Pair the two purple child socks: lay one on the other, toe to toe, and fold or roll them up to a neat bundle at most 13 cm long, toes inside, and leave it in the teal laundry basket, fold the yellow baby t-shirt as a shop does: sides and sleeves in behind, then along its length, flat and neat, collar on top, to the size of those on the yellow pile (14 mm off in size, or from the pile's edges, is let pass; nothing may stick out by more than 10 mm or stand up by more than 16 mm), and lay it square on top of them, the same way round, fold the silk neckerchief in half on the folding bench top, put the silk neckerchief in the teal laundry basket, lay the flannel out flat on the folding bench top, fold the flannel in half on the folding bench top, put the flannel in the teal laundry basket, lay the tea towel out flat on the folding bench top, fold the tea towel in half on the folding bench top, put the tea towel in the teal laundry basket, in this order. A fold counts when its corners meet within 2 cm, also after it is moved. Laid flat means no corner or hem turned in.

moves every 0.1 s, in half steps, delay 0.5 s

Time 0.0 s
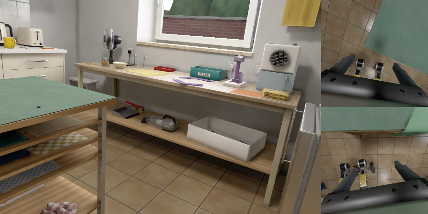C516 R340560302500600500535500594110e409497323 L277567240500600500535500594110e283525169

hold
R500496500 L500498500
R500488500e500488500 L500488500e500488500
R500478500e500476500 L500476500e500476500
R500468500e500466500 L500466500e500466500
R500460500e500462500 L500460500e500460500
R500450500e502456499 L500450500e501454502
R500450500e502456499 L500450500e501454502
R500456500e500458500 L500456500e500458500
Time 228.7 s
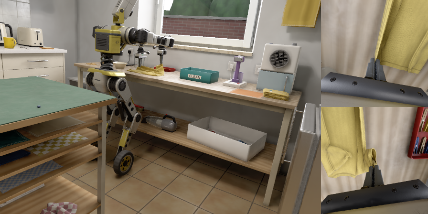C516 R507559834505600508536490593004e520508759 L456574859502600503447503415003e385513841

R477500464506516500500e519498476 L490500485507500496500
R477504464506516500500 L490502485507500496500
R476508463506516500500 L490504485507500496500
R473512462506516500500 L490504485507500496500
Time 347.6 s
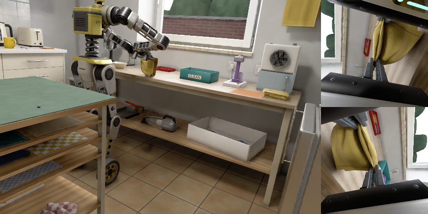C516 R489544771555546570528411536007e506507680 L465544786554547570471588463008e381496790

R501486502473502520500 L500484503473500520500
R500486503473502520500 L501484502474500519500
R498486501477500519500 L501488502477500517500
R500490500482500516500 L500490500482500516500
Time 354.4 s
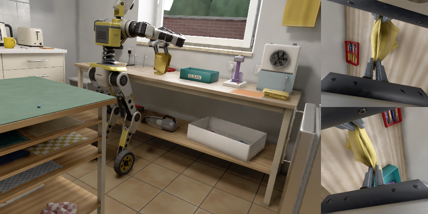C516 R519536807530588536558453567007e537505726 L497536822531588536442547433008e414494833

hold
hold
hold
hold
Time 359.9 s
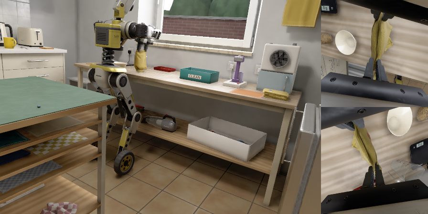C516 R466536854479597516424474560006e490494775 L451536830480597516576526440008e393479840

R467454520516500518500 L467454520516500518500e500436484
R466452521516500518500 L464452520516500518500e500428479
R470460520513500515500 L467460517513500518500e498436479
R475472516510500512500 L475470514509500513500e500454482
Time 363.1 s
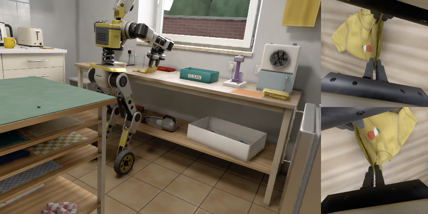C516 R500573833480597515424475560006e518517752 L486573809481597515576525440008e431495819

hold
L500500500499500498500
hold
R500502500500500500507 L500500500500500500505
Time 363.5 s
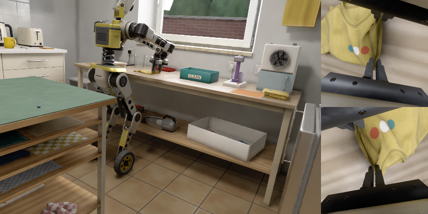C516 R506580829482597514423477560007e519519749 L491580806482597514577523440008e435500813

R503502497499500498500 L502502499500500500500
R505500496499500498517 L505502496499500498518
R507498496497500497500 L509500495497500497500
R510500494497500497510 L510498494497500497509
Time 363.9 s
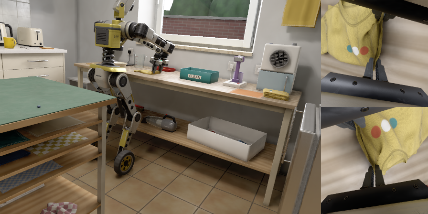C516 R506580829482597514423477560007e519519750 L491580806482597514577522440008e435500813

R512500492496500495500 L510500494496500495500
R512500492498500494500 L512500492496500495500
R513496494496500493500 L515496493495500494500e502494499
R516490491494500492500 L515490490495500491500
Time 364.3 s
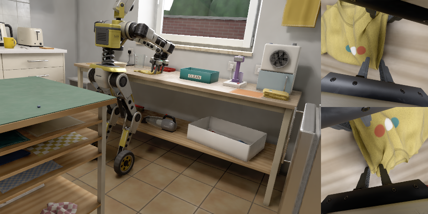C516 R507580829483598513423478560031e519519750 L492580805483598513577522440030e435501813

R515484490492500491500 L513484491494500490500
R511478491492500491500 L510478494492500491500
R505470496492502491500 L506470498494500492500
R498464501494502492500 L498464501495502494500
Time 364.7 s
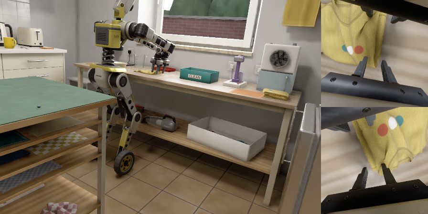C516 R509581827487598511422483561041e520518749 L494580804486598511577518439039e436501813

R495458504495504494500 L493458504495504494500
R495456504496506495500 L488456508496506495500
R494462502499510498500 L486462512496510495500
R498472501500514500500 L482472516496514495500
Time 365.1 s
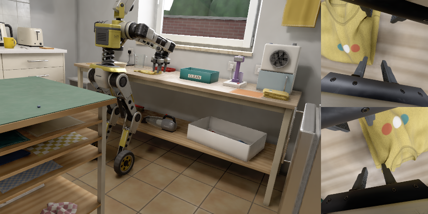C516 R512576825493600506422491562041e520515751 L497576802493600506578509438039e434498816

R504478502498522501500e503484503 L477478522496520495500e469478532
R503478503498528501497 L472478529499526496500
R503480503498534501500 L470480533499530496500
R503482503500536503500 L470482536499532496497
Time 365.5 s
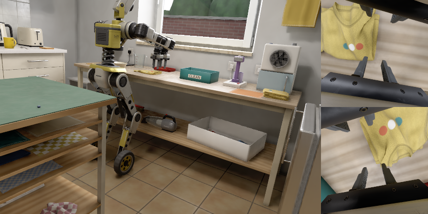C516 R511568826497600502424497565041e520511753 L495567803497600503576504435039e429493821

R505486503500536503500 L471486537500534497500
R504488502498536501500 L473488536500534497500
R504490502498538501500 L474490535500534497500
R501492502498538501500 L476492536502534496500
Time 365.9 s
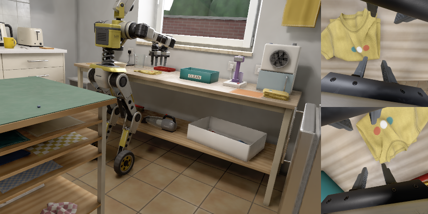C516 R512562826497600502439497580038e521508753 L489562809502600501562500422039e421489828

R501496502500536503500 L479496534503536497500
R500498500500536503500 L483498533503536497500
R499498498500536500500 L486500533503536497500e479496510
R494500500500536500497 L490500535503536497500
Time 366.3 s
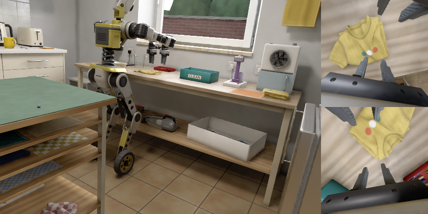C516 R512560827496600502460496592038e520508754 L484559816504600500543498410036e412488834

R492500499501536502500 L493500535504536499500
R490502498503536503500 L496500532504538499500
R489500496504534502500 L496500532504538499500
R487500498503534500500 L497500534505536496497
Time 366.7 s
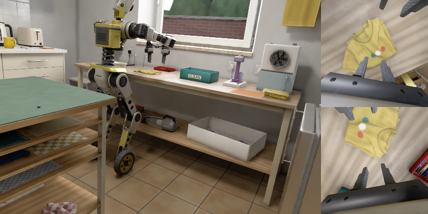C516 R513559827495600503487496599038e521508753 L480558824507600500518499402036e406487837

R487500498503534500500e506502492 L497500534505536496500
R486500496504534502500e508502491 L499500533506536498500
R486500496504534502500 L500500534506536500500
R486500496503530503500 L500500531504534499500
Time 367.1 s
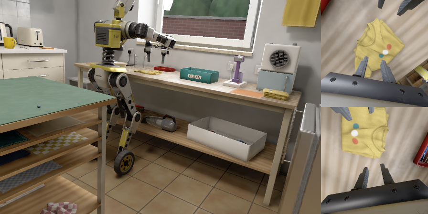C516 R511559827496600506514495599035e522510752 L478558831508600501490502401036e403488838

R490502498503524503500 L499500524504528499500
R493500498503516500500 L500500516504518499500
R496500498503508500500 L501500507502510499500
hold
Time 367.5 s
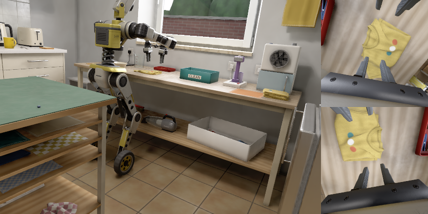C516 R508558826497599510539492592035e523511750 L478558838511599502464506407033e401489839

hold
hold
R503506510496500498500 L485508504500500503500e498494501
R507514520493500498497 L469518510498500507500
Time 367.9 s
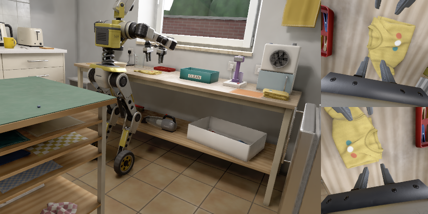C516 R506558825498599512553491584035e523512749 L478558843512599503448509415033e400490839

R509522526490500498500 L458524515498500510500
R510526528490500498500 L453530516498498510500
R510532528490500498500 L453534516498500510500
R510534528490500498500 L456538516498500510500
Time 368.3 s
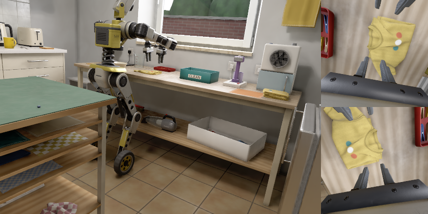C516 R506559825498599512553491584035e523512750 L478558843512599502447508416033e400490839

R508534522493500498500 L463538513499500508500
R506534513496500498500 L474538509500500506500
R504536505 L485540504
R501540502 L493544504
